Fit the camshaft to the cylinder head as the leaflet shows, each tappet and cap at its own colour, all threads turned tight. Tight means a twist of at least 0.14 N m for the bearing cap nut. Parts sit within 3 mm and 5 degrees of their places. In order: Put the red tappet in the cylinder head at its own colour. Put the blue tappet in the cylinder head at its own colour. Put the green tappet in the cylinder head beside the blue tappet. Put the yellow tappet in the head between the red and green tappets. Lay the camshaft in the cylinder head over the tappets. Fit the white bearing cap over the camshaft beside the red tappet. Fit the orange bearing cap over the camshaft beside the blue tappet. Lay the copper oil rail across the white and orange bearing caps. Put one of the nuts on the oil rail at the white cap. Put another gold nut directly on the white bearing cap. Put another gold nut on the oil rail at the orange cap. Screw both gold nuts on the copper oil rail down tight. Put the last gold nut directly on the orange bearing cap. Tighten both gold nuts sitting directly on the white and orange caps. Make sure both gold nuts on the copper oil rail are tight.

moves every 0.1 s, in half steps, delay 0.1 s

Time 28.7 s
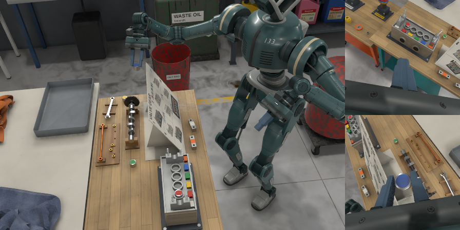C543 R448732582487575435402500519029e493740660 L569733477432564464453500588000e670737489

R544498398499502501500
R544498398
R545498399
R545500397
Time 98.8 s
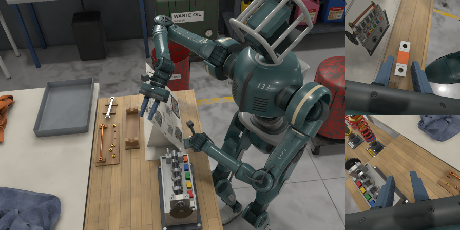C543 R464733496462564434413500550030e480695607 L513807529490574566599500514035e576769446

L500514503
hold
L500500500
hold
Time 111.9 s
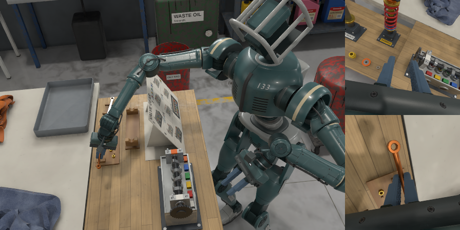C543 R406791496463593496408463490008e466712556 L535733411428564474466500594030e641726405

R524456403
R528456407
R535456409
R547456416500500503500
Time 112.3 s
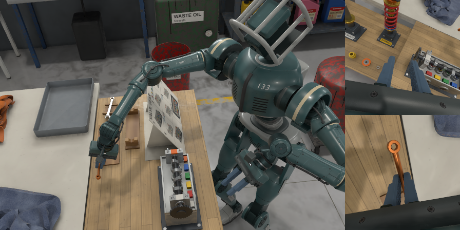C543 R411782475463593496408463490008e470711539 L535733411428564474466500594030e641726405

R560456421
R572458434
R581460443
R585462450
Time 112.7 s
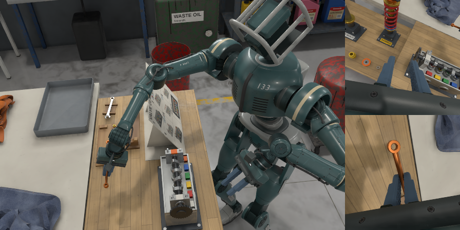C543 R427771457462592496408462490008e476705527 L535733411428564474466500594030e641726405

R588464453
R590464453
R592464454
R593470461501500499500
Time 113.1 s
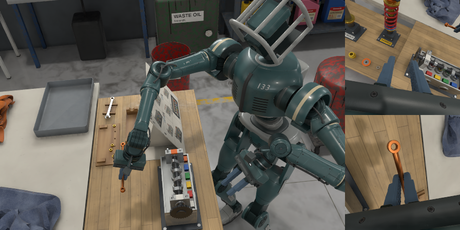C543 R444765448462592496408462490008e479700522 L535733411428564474466500594030e641726405

R597476469e527470477
R602490483
R603502496
R604514508
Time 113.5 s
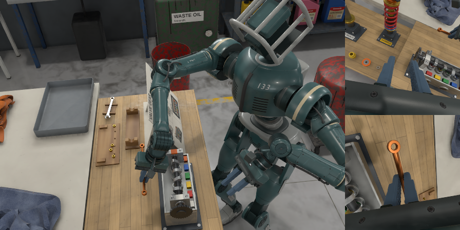C543 R465761442462593496408462490008e485694517 L535733411428564474466500594030e641725405

R599522517
R582522519
R562516516
R535508508
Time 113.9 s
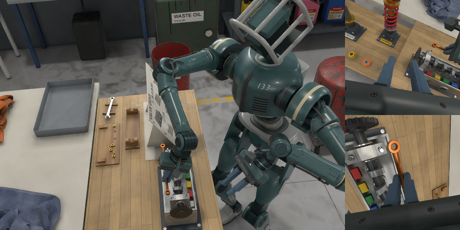C543 R486765445462593496408462490008e487692515 L535733411428564474466500594030e641725405

hold
hold
R500502500
hold
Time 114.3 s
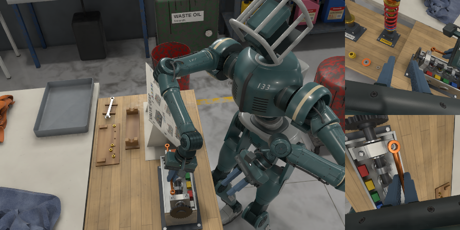C543 R488765445463593496408462490008e487692515 L535733411428564474466500594030e641725405

R500500500
hold
R499506501503502500500
R496516501504502502500
R497524503
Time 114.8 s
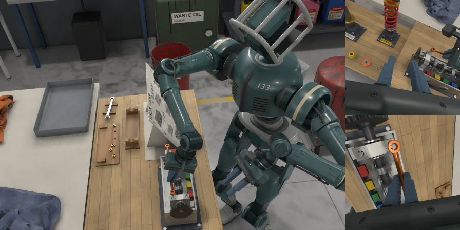C543 R487767445463593497408463491008e488692515 L535733411428564474466500594030e641725405

R499526501
R500518500
hold
hold
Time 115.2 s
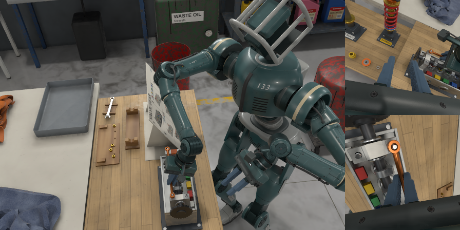C543 R487771445462593498408462490008e488695513 L535733411428564474466500594030e641725405

hold
R500510500
R500520500
R500516500
hold
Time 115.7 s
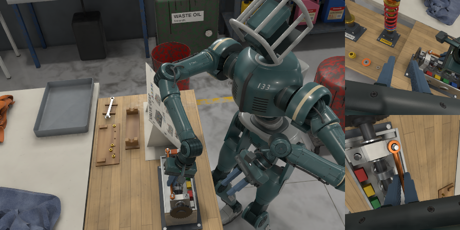C543 R487773445462592498408462491008e488696513 L535733411428564474466500594030e641725405

hold
R501506501501500499510
hold
hold
hold
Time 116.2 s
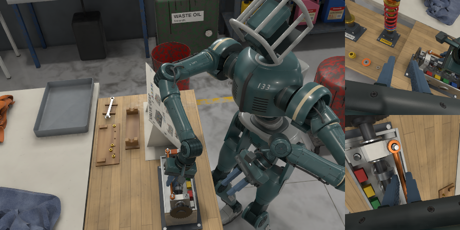C543 R487773445462592498408462491018e488696513 L535733411428564474466500594030e641725405

hold
hold
R516478502
R520452506501500499522
R492442521502504496500
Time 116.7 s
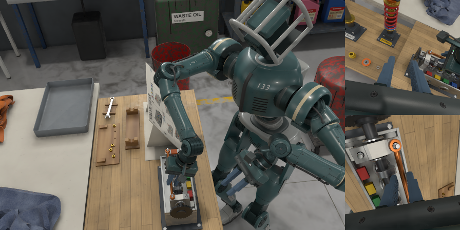C543 R489770445462593498408462491018e488695513 L535733411428564474466500594030e641725405

R461454540500508492500
R433474558499512490500e456478567
R425490566499512490500
R422498569500512489500
